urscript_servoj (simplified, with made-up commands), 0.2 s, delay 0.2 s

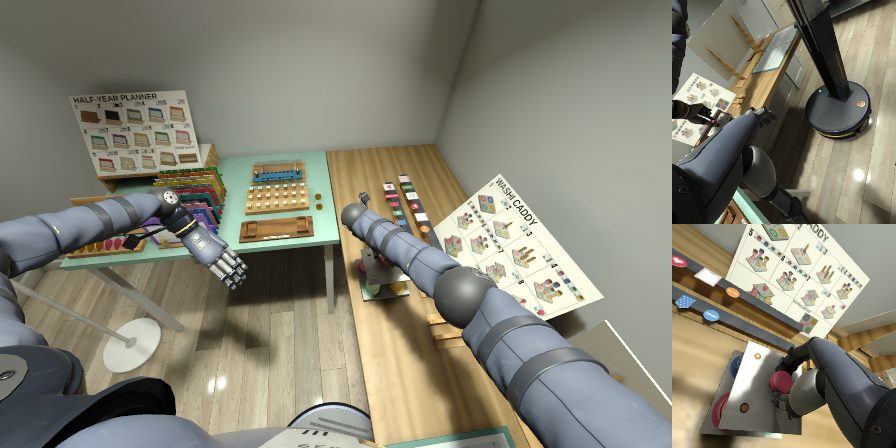R joints 56 -11 -75 35 26 -99 133, 577 -45 122, 0 0 -100, 10 -100 0, 26, tips 13 23 124, 24 64 126, 6 65 125, -10 43 56, -22 42 50. L joints 54 68 -81 76 120 -76 -117, 408 408 170, 0 0 -100, 38 92 0, 96, tips 15 34 108, 21 -127 110, 4 -128 111, -12 -128 107, -30 -123 86. Torso joints 912. Base. Head 12 50. Camera 124 16 799, 63 13 -77, 21 -98 0
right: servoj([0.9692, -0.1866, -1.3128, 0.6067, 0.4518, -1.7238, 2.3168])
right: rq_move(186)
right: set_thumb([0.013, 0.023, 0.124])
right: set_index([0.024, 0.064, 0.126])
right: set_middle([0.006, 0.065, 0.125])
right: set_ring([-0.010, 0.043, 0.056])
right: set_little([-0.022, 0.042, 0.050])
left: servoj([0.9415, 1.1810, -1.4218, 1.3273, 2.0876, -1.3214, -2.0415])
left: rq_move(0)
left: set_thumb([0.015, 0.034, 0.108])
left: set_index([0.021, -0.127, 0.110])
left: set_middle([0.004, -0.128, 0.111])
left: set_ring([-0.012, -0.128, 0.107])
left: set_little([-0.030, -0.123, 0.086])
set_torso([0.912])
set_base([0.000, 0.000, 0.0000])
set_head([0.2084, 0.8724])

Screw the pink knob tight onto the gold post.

right: servoj([0.9837, -0.2311, -1.2989, 0.5127, 0.4598, -1.7057, 2.3145])
right: rq_move(226)
right: set_thumb([0.020, 0.043, 0.119])
right: set_index([0.022, 0.054, 0.122])
right: set_middle([0.006, 0.054, 0.121])
right: set_ring([-0.010, 0.044, 0.056])
right: set_little([-0.021, 0.041, 0.051])
left: servoj([0.9419, 1.1758, -1.4216, 1.3171, 2.0890, -1.3258, -2.0453])
left: set_thumb([0.015, 0.034, 0.109])
left: set_ring([-0.012, -0.129, 0.107])
left: set_little([-0.029, -0.123, 0.087])
